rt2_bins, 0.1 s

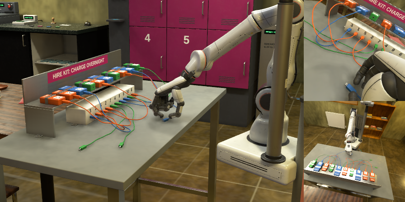R 413 241 829, -9 15 -98, 87 48 0, 8, tips 25 46 155, 25 88 156, 9 62 106, -14 57 94, -30 55 85. Base. Camera -797 1453 1401, 70 -66 -28, -68 -73 0

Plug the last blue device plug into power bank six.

0 129 128 125 128 128 128 239 128 128 128 128 128 128 128 128 128 128 128 128 128 128 128 128 128 128
